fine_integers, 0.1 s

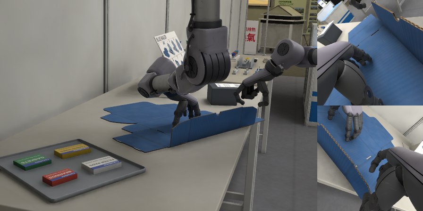R 301 -208 894, 0 0 -100, 85 53 0, 27, tips 15 18 109, 24 76 110, 5 44 74, -11 40 66, -27 37 59. L 359 20 835, 2 -2 -100, -25 97 -3, 96, tips 15 10 123, 26 -102 125, 5 -102 125, -16 -102 122, -39 -99 104. Base. Camera -779 799 1242, 84 -49 -24, -50 -87 3
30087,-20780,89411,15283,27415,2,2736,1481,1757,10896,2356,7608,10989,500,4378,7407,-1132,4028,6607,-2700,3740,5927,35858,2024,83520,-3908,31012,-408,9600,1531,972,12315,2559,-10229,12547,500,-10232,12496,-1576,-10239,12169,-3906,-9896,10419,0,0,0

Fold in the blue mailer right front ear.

29785,-20703,89312,15286,27426,-5,2718,1490,1748,10896,2419,7568,10941,500,4379,7415,-1134,4027,6615,-2702,3739,5934,35054,2481,82008,-3773,31192,-44,8222,1231,372,12415,2562,-10239,12578,500,-9104,12794,-1612,-10234,12168,-3873,-9903,10418,6,7,-1
